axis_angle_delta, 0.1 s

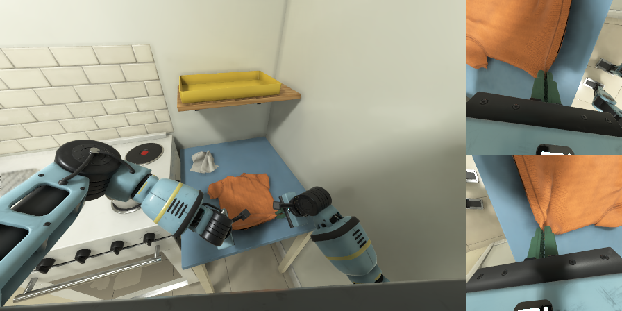R 424 -208 852, 31 25 -92, 91 20 36, 4. L 375 5 852, 38 -13 -91, -91 -20 -35, 3. Base. Head -3 40. Camera 102 -4 1448, 76 -4 -64, -5 -100 0

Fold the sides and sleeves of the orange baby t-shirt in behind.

right position: -1.1 -0.2 -1.3; rotation: -0.40 0.92 0.00 2.2; gripper: 0.6
left position: -1.2 -0.2 -1.3; rotation: -0.20 0.98 0.00 2.1; gripper: 0.0
base: 0.0 0.0 0.0
